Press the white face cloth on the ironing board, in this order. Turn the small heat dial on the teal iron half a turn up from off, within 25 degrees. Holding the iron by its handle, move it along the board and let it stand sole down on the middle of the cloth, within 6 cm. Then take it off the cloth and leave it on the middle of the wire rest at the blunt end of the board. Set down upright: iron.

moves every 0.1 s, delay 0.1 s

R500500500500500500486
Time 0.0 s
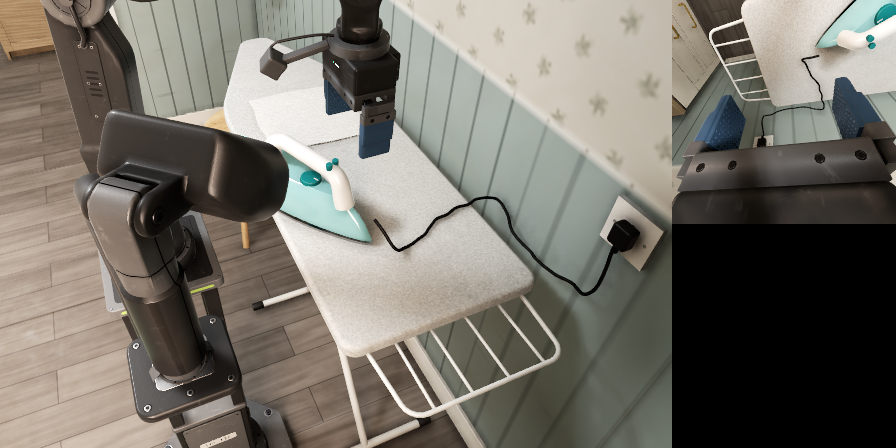C544 R507598395500600500460500592094

R499503504499502500500
R499508511498505500471
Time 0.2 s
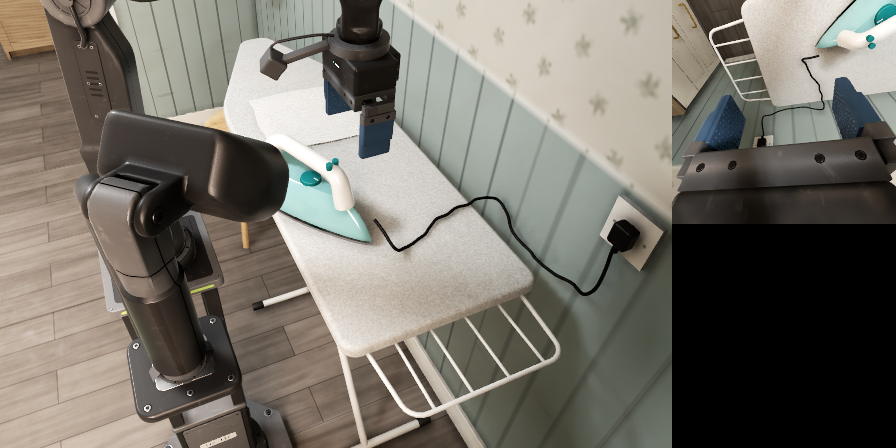C544 R507599396500600500461500592094

R497516522497511501500
R495525533495517501463
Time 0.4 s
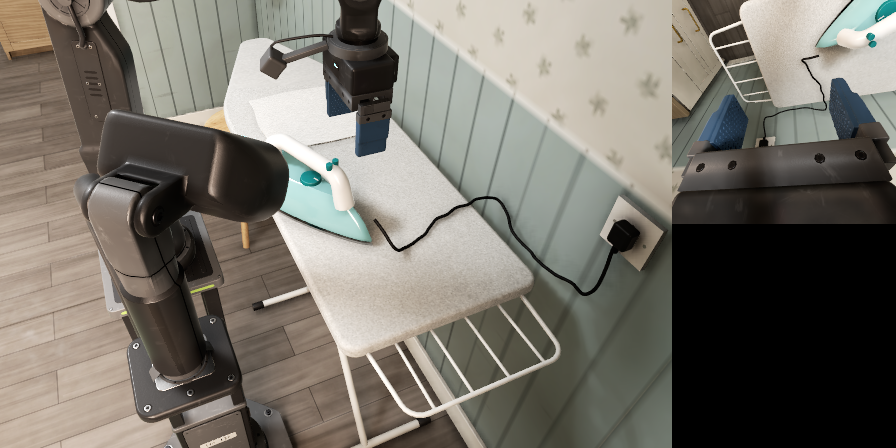C544 R507601398500600498465502594083

R494531541493521501500
R493534545493522501466
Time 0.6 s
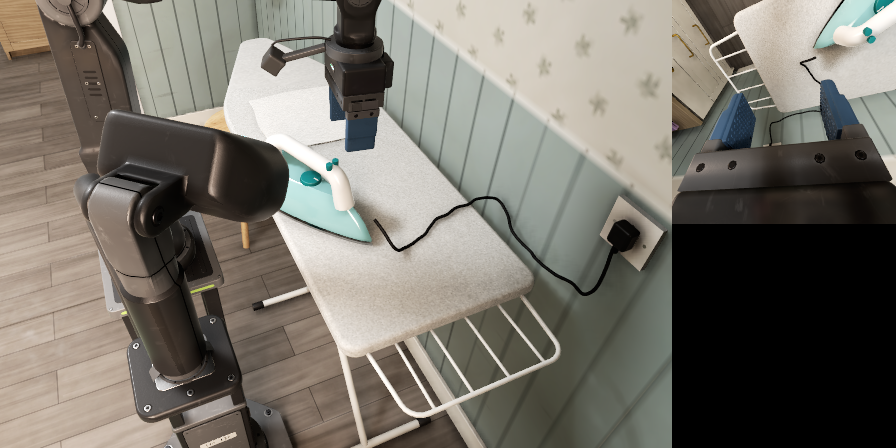C544 R505608408498600493482507598061

R493535547493523501500
R493535547493524501470
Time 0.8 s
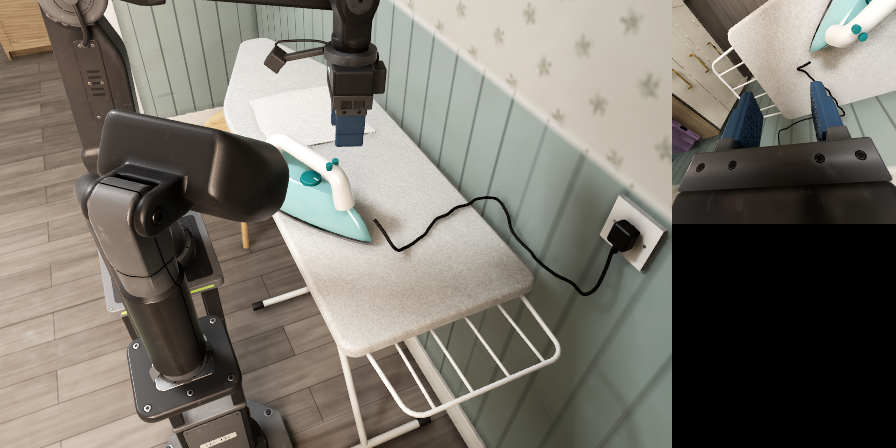C544 R503615418496599488498512599043

R493535547493524502500
R492535547493524502475
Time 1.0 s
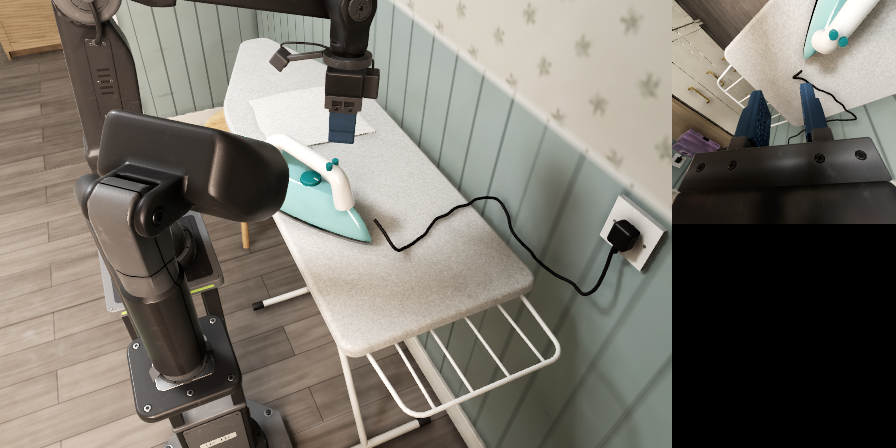C544 R502623427492598483515518597025

R493536548492524501500
R493536548492524501484
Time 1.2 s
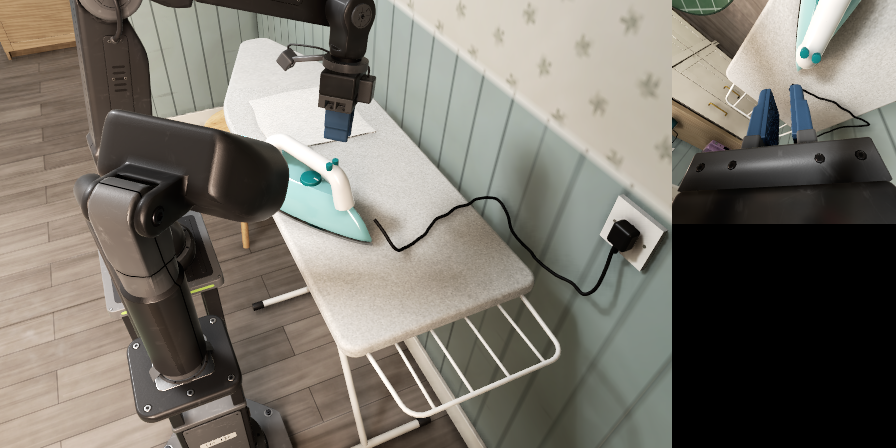C544 R501628435489597480527522594011

R493534547493523501500
R493533545494523501500
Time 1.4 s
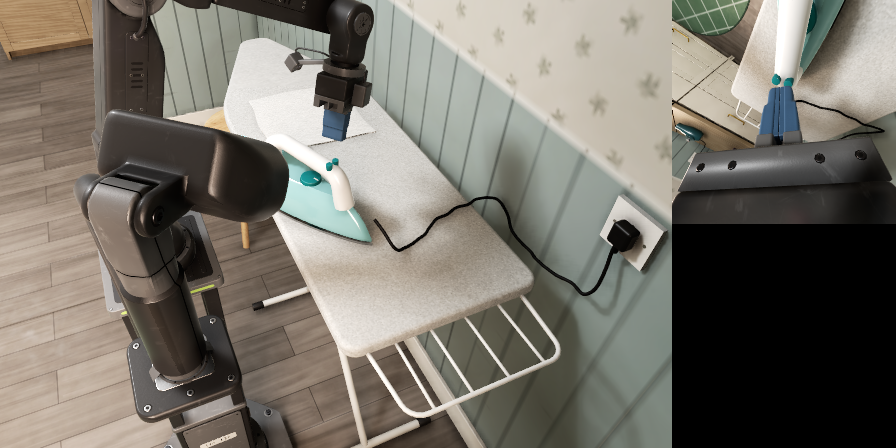C544 R499636445485596476542528586000

R494527537495519501500
R496519526497513501500
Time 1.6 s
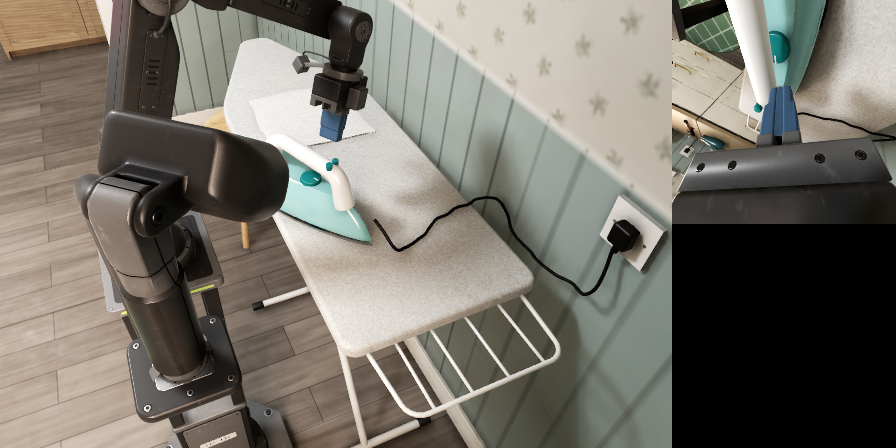C544 R497642454481595474555532577000

R498511515499507501500
R500504506500503500500
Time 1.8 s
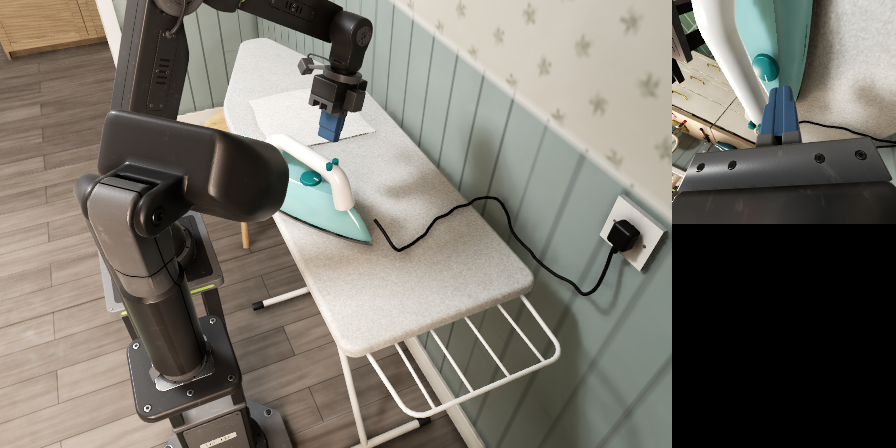C544 R497646459478594474561534571000

R500501502500501500500
hold
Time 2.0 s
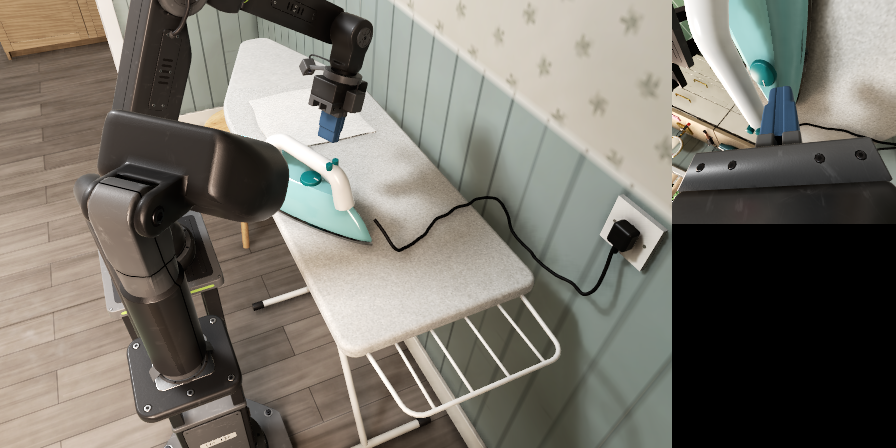C544 R497646459478594474562534571000

R500500500
R499501499
R492506496
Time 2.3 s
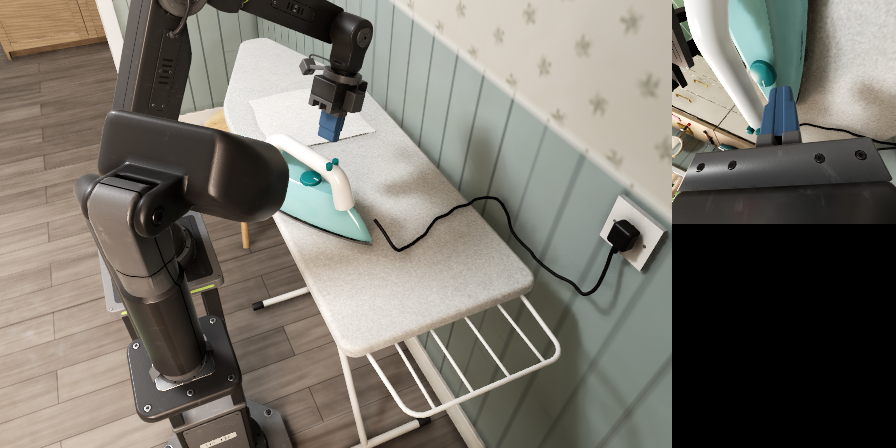C544 R497646459477594474562534571000

R485513494
R482520493
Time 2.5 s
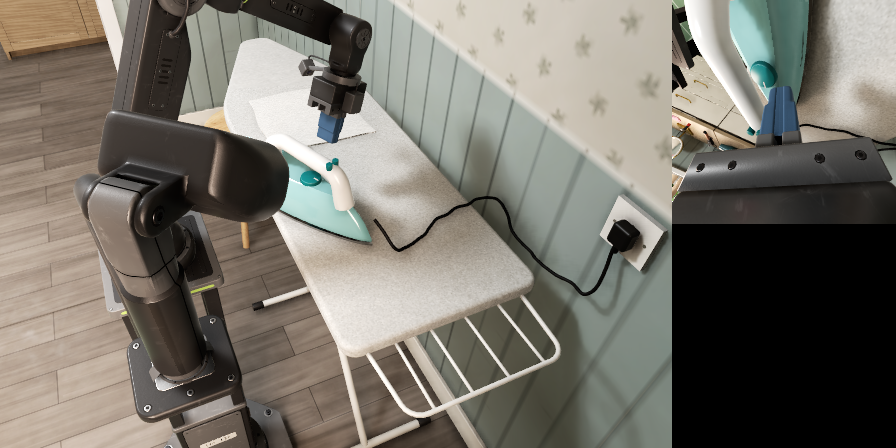C544 R494648458478594474562534571000

R484523492
R489522493
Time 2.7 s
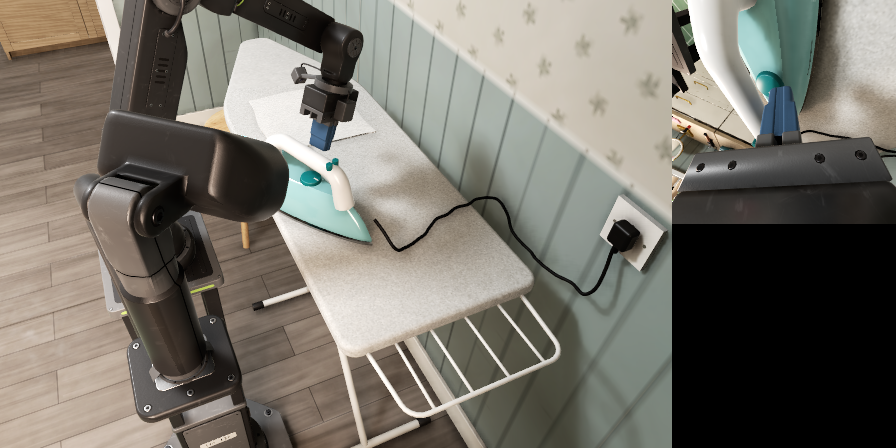C544 R492651457478594474562534571000

R494519495
R497515497
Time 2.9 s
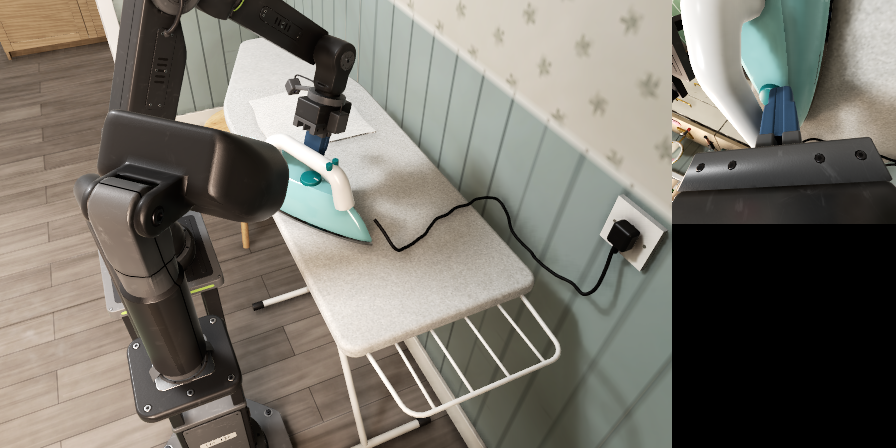C544 R489656456478594474562534571000

R499511498
R501507498
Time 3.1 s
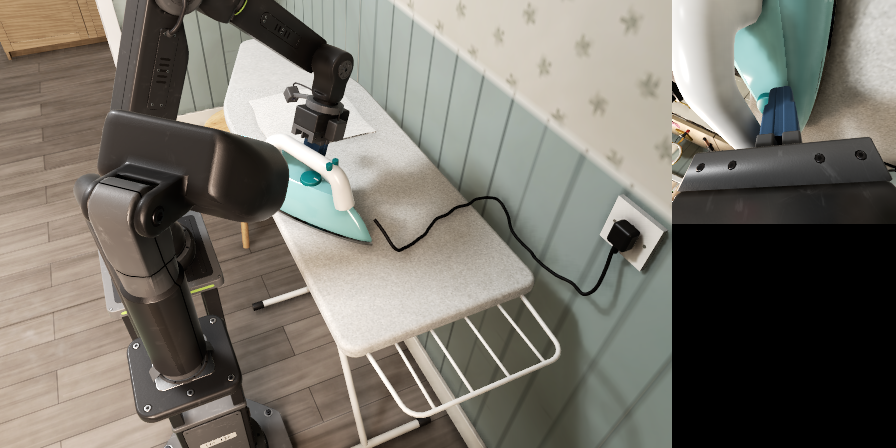C544 R488660455478594474562534571000

R503505497
R507505493
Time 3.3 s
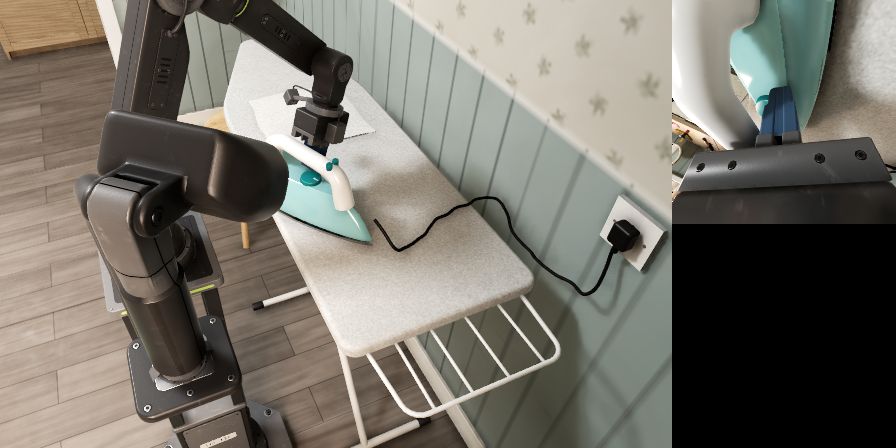C544 R489660454478594474562534571000

R511505489
R512505487
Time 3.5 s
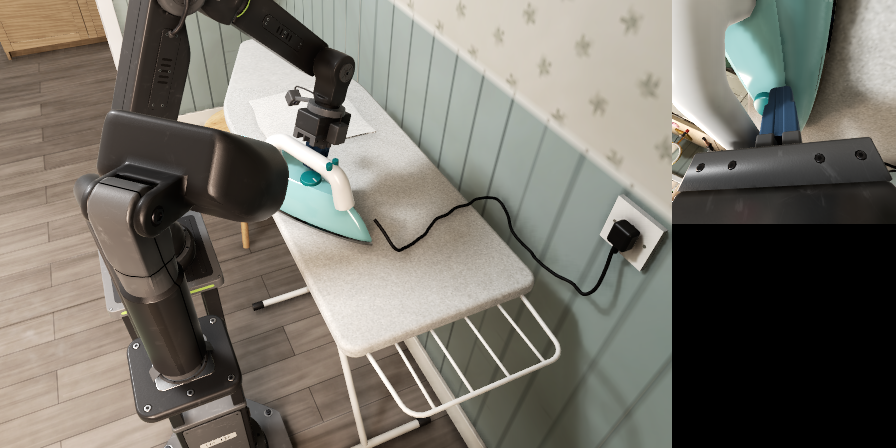C544 R490660454478594474562534571000

R512504487
R508500490
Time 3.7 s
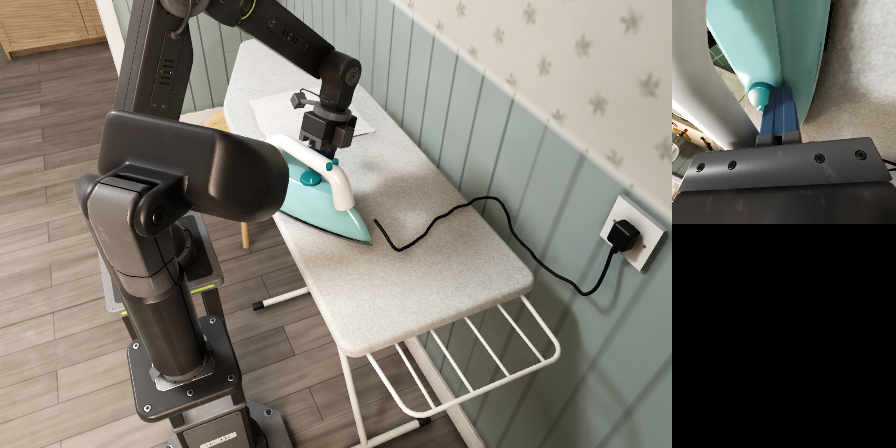C544 R493660452478594474562534571000

R504498494
R497495501
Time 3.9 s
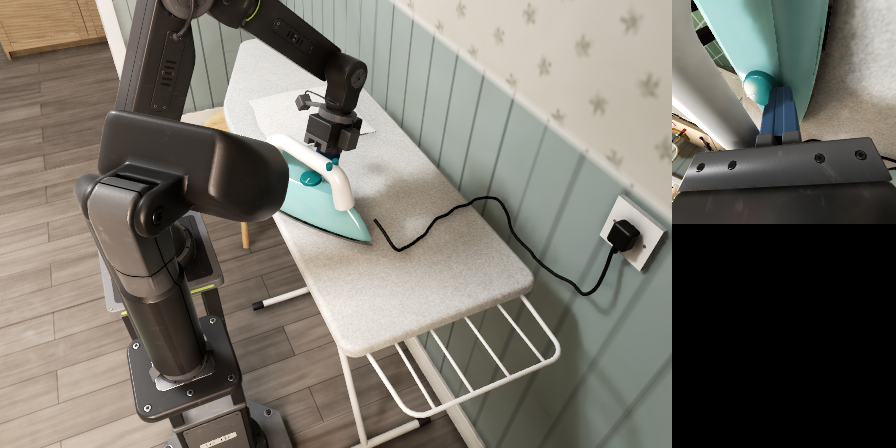C544 R495660450478594475562534571000

R492494508
R486496514
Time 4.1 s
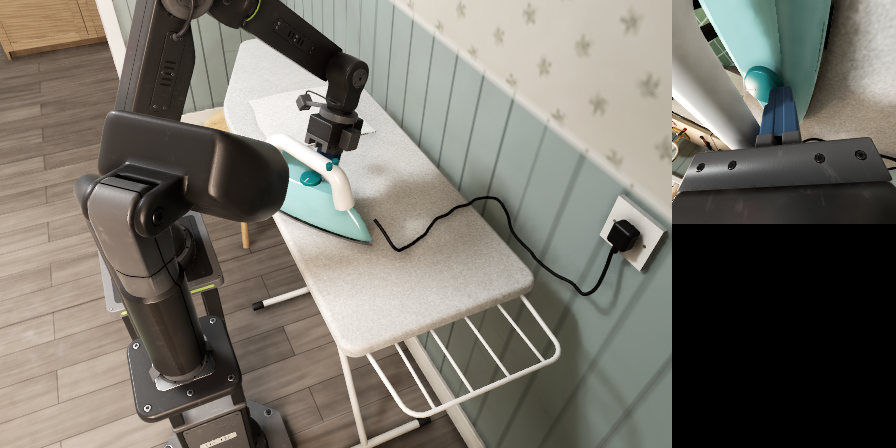C544 R494659450477594474562534571000

R484500514
R488504510
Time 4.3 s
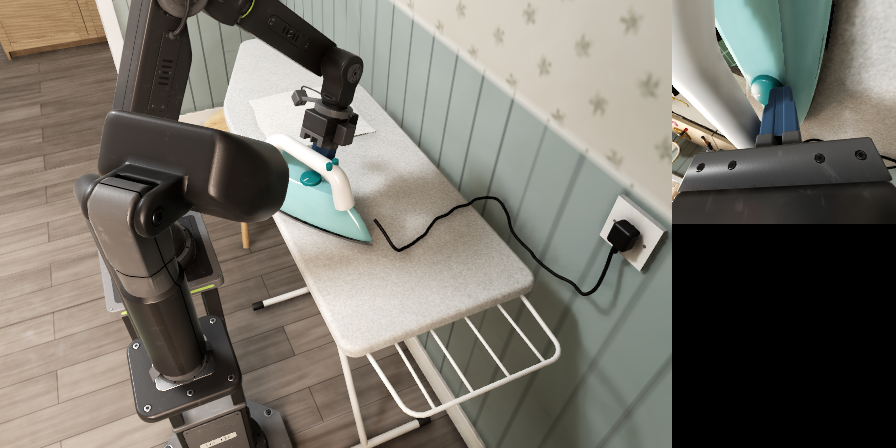C544 R491658453478594474562534571000

R494507504
R498507500
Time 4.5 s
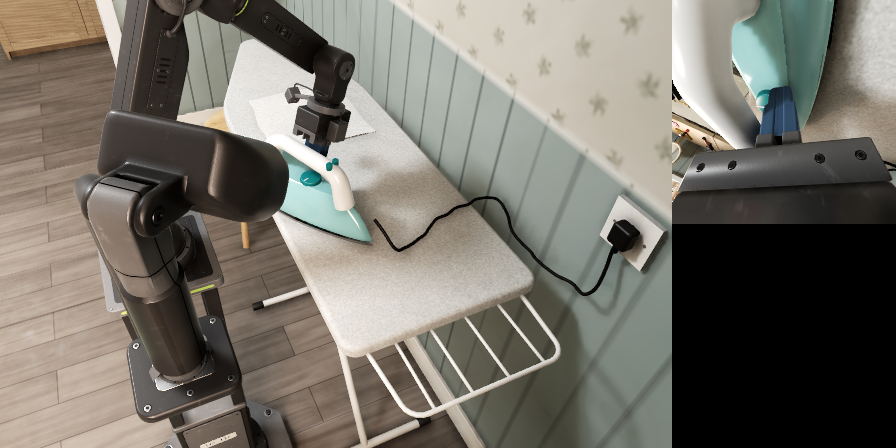C544 R489659455478594474562534571000

R501505498
R505505495
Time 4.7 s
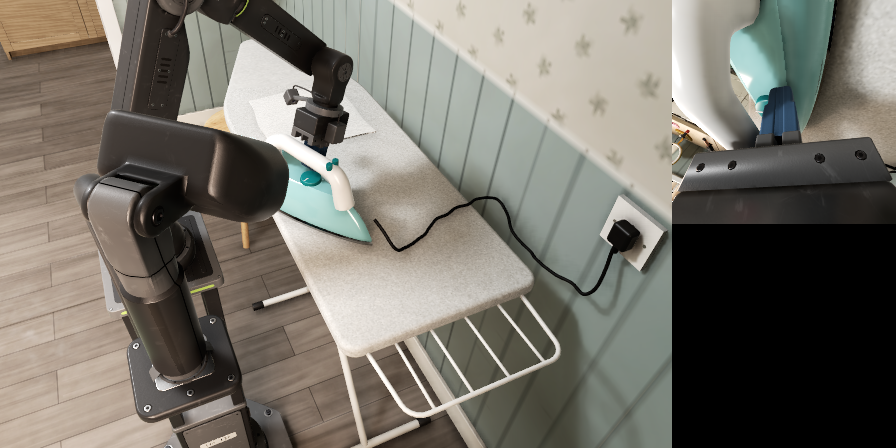C544 R488660455478594474562534571000

R509505491
R512505488
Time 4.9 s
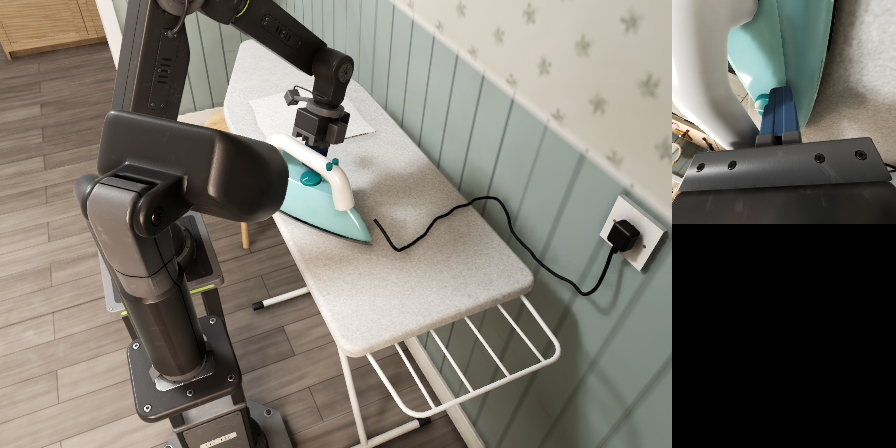C544 R490660454478594474562534571000

R512504487
R510502488
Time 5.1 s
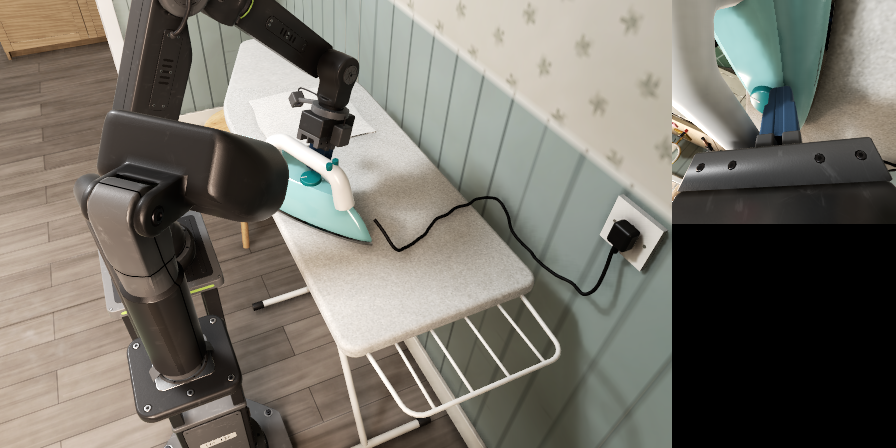C544 R492660452478594474562534571000

R507499491
R505492496
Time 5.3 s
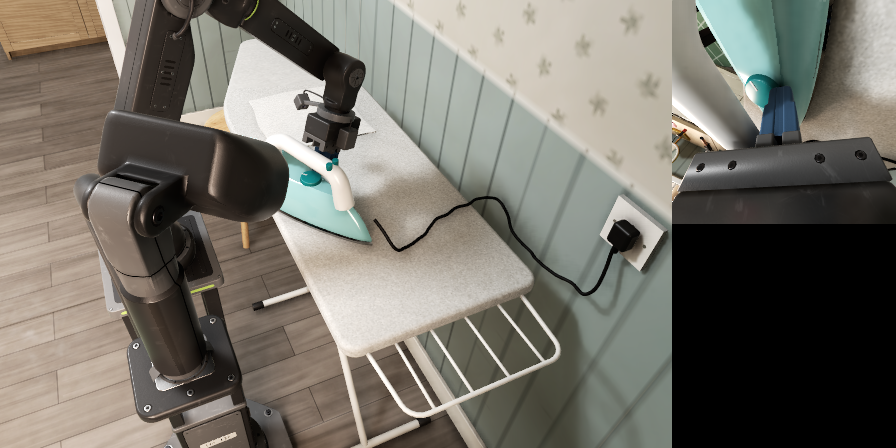C544 R494660450478594475562534571000

R504483503500500500524
R504474512
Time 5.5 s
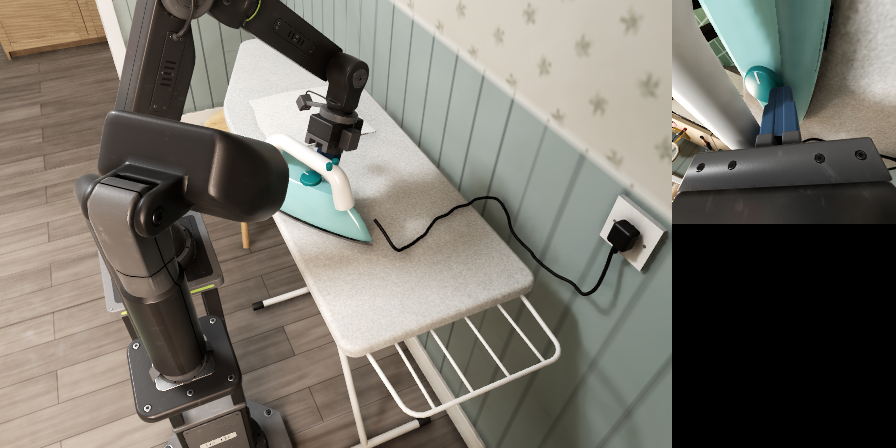C544 R495659449477594474562534571000

R504471519500500500530
R504475522
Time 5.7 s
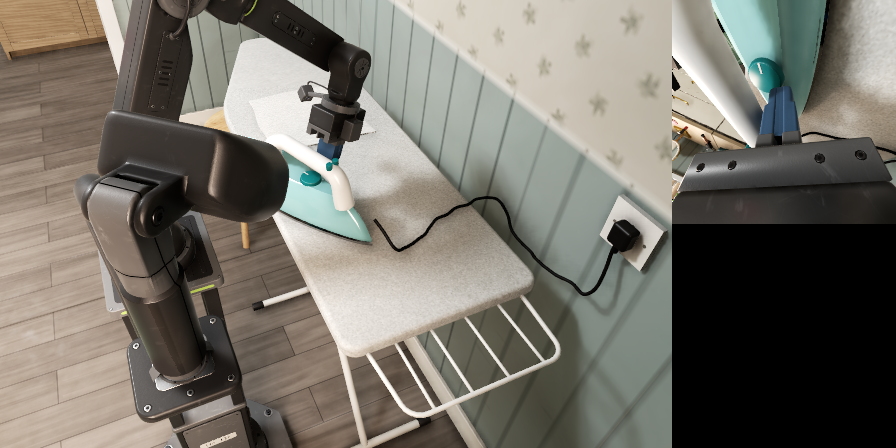C544 R496654451477594474562534571000

R504483520
R502492512
